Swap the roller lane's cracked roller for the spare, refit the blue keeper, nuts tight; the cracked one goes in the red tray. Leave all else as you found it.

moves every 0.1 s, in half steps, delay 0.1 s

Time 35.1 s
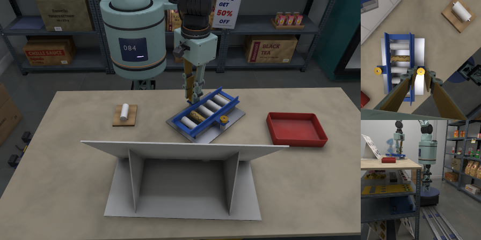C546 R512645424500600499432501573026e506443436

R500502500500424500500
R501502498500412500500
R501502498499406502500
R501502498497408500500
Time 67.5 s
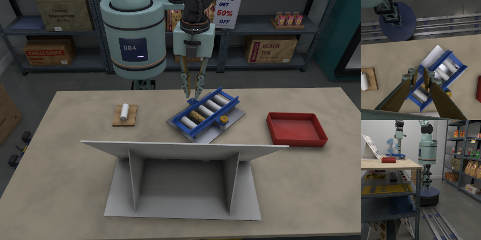C546 R512641425501600498598498480021e503439439

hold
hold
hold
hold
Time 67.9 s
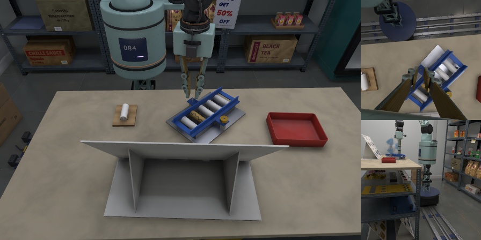C546 R512641425501600498598498480021e503439439

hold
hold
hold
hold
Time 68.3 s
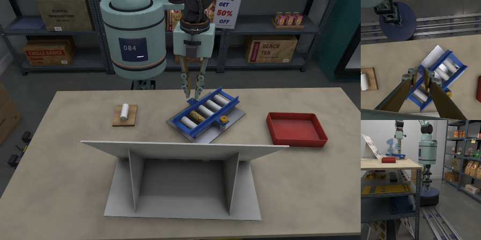C546 R512641425501600498598498480021e503439439

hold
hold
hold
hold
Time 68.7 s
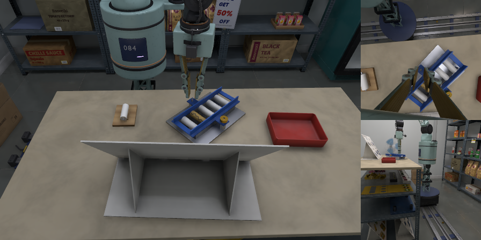C546 R512641425501600498598498480021e503439439

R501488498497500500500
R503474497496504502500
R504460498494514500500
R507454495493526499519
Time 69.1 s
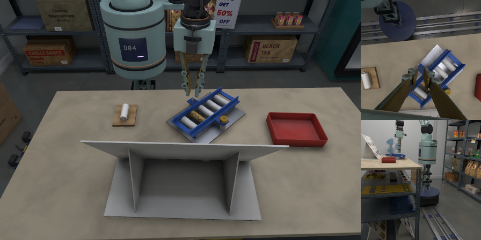C546 R513636424501600495597498476021e502435444

R510452501494536500500
R517454504496542499500
R524462515498548499500
R529470522501552498500
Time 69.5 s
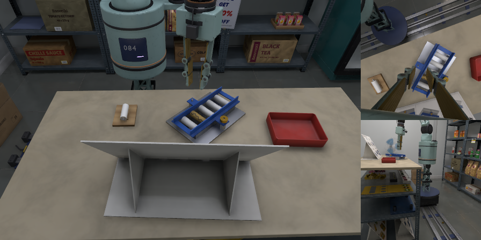C546 R516626425500600491585495447040e501427455

R535478527501554498500
R537484531503556497500
R537490534503560497500
R536494535504562495500
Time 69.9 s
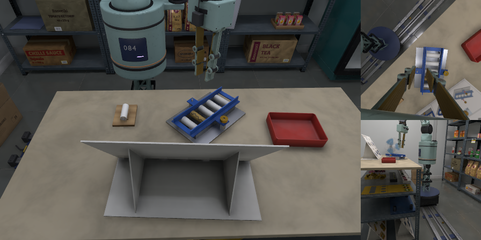C546 R524622431497600492555495417040e505424463

R537496537507562495500
R536498535507562495500
R536500535508562494500
R538500535508560494500
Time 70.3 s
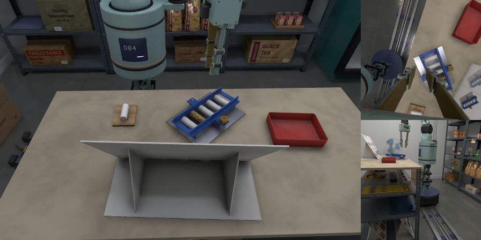C546 R532621439497600496510497401040e509424468

R537498534505560494500
R537498537504558495500
R536498535504554495500
R537498534503552497500
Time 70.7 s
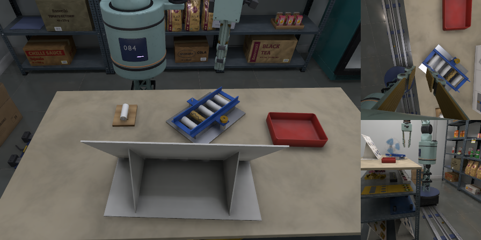C546 R540620446499600499467499406040e513423472

R537496534503548497500
R536496535501544498500
R531498529501538498500
R524500521503530497500
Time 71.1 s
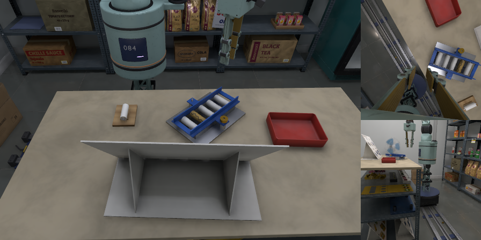C546 R547619454499600499437498422040e517423478

R512500510503518497500
hold
hold
R500500500
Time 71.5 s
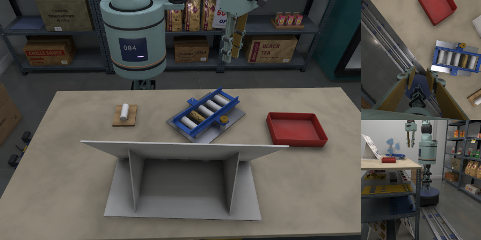C546 R549619455500600500431500428040e518423479

hold
B500498505
B500495514
B500491525
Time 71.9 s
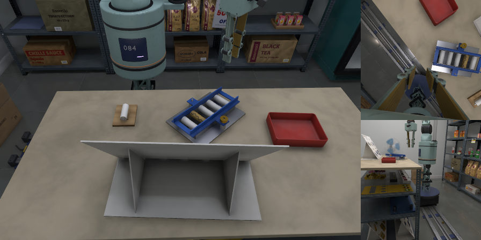C546 R549619457500600500432500426040e518423480

B500488534
B499484543
B499481552
B498478560
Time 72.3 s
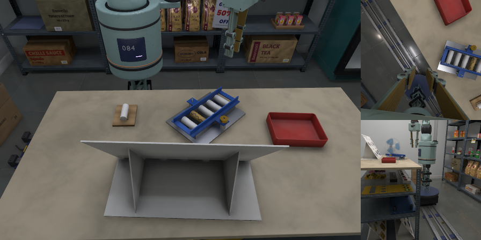C546 R552619470500600500442500418040e519423489

B496475566
B495472572
B493471577
B491470579
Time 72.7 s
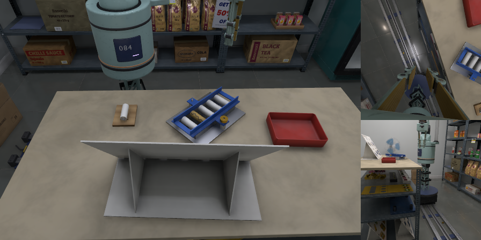C546 R553620495500600499461499408040e516423507

B489470581
B486470582
B485472581
B485473579
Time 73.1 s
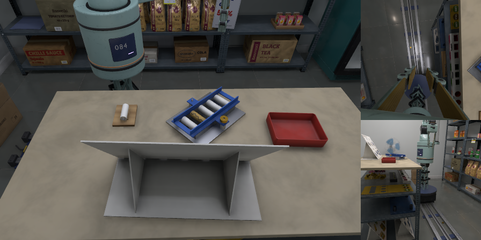C546 R546619527500600499484499401040e508423530

B484476575
B483479571
B484481565
B485484558
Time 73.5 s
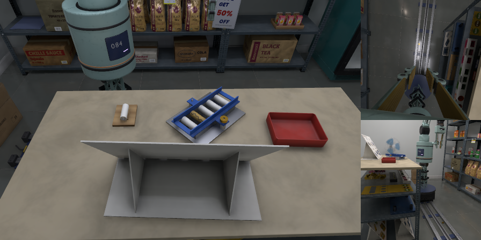C546 R534619555500600499505499400040e496423550

B486487551
B488490543
B491493533
B494495522
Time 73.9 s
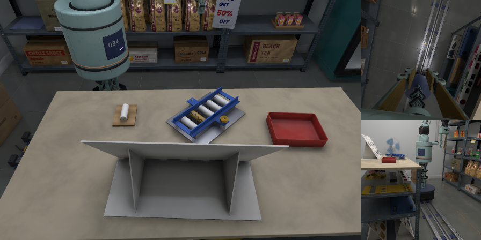C546 R524619573501600499518499402040e487423562

B496498512
hold
R502500501502500501500
hold
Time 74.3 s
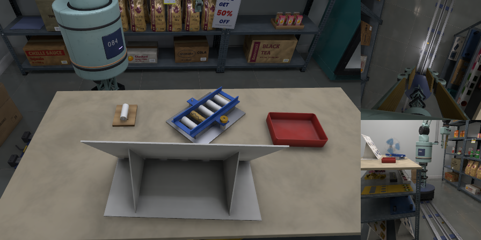C546 R523619575500600500520500402040e485423564

hold
hold
hold
R500502500
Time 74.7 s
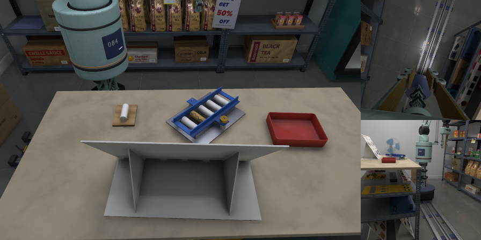C546 R523619575500600500520500402040e486423563

R500508500e500508500
R500518500e500520500
R500530500e497530500
R500538500e498538499
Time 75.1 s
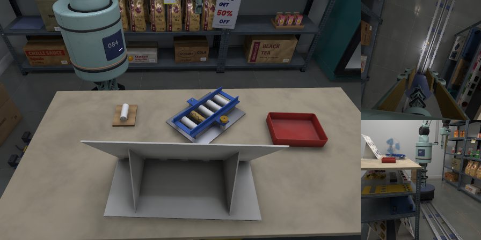C546 R523623575500600500520500402040e486427564

R500546500e503546503
R500552503e507548504
R502550501e506548502
R500546500e504546501
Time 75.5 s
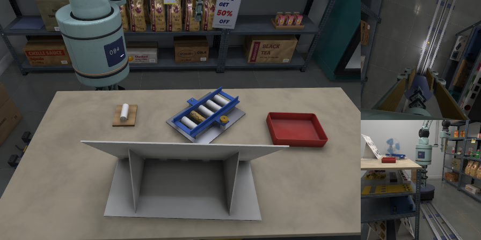C546 R523634576500600500520500402040e487437564

R498540499e500540500
R500540500e500540500
R500538500e498540499
R500538500e497540500
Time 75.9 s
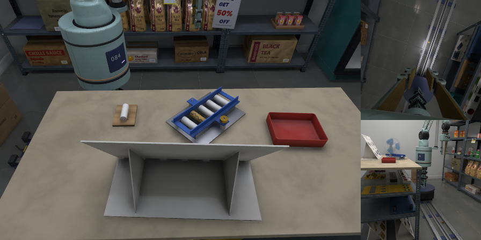C546 R523643576500600500520500402040e487446564

R500540500e500540500
R500540500e500540500
R500540500e497540500
R500540500e497540500
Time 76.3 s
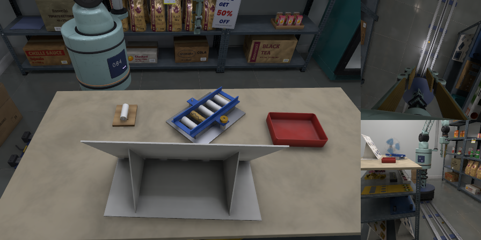C546 R522651576500600500520500402040e487455564

R500542500e500542500
R500542500e500542500
R500542500e500542500
R500540500e498540499
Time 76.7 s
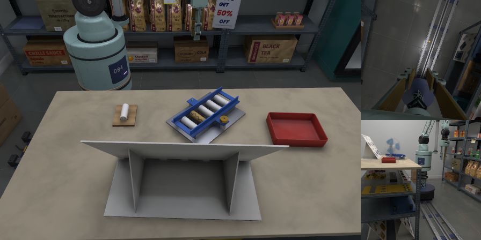C546 R522661576500600500520500402040e487464564

R500540500e498540499
R500540500e500540500
R500540500e500540500
R500538500e497538500
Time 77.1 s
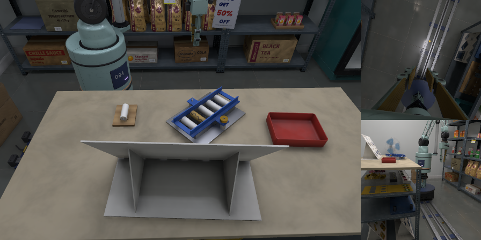C546 R523669576500600500520500402040e487473564

R500532500e491536498
R500522500e487528497
R500512500e491514498
hold
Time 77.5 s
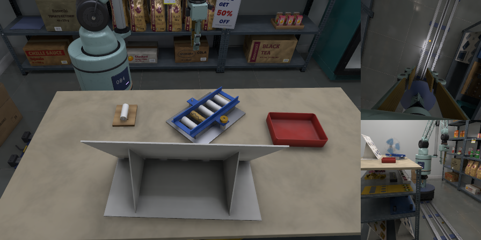C546 R522674576500600500520500402040e485478563

hold
R510508498500496500500
R525514495499492502500
R546526492499488502500
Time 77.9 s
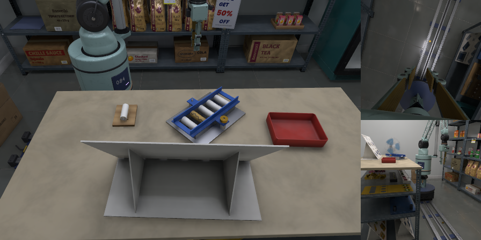C546 R525676575500600500523500403040e488480563

R563536488500482500500
R581546485501476498500
R591550482500472497500
R591552482500472497500
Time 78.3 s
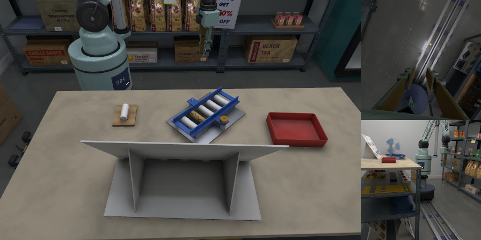C546 R541685572499600500539501408040e501490562

R589556481500472497500
R588560483498472496500
R584566484500472494500
R581570485500472494500
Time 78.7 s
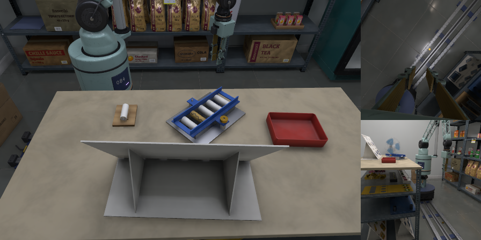C546 R560697569498600500558501418040e517504560

R577576484500472494500
R571580487500472494500
R565584485500474494500
R560588488500474494500
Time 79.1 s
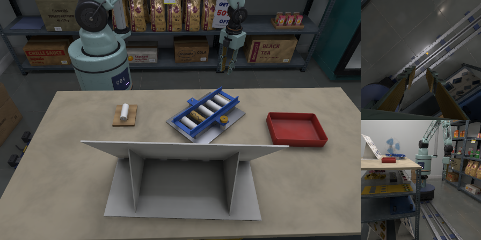C546 R575714566497600500573502432040e531521558

R556592490500474494500
R547596490500476494500
R542598491500478494500
R535600493501478493500
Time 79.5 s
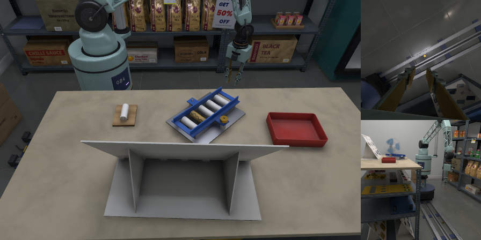C546 R586735564497600499584502446040e543541557

R531602495501478493500
R525604495501478496500
R519606496501478496500
R515606497500478494500
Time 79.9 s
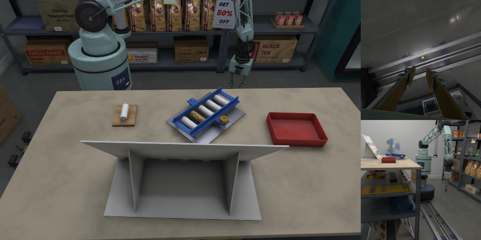C546 R591757562497600500592502461040e552562557

R510608498500478494500
R506608500501478496500
R501608498501478496500
R500606500500480494500
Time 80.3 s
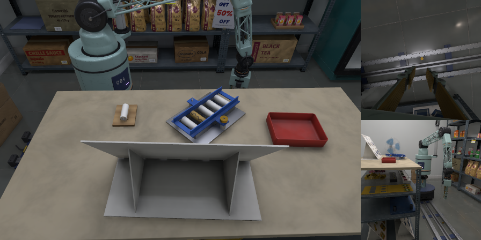C546 R593780562497600500597503477040e557583557

R500608500500480494500
R499608502501478496500
R499606502501478496500
R500598500501480496500
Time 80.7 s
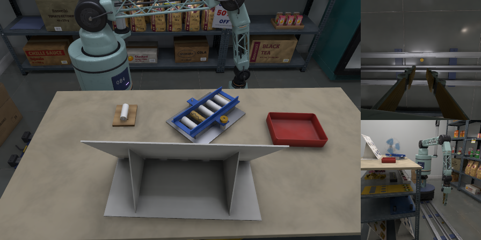C546 R593803562498600499600502492040e560606557

R500586500501482496500
R500560500501488496500
R499536502500492494500
R500516500
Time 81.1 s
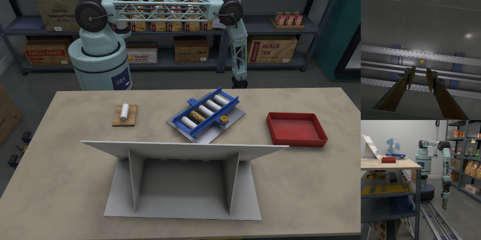C546 R593817562498600500600502503040e560619557

hold
hold
R499498502501500498500
R499500502
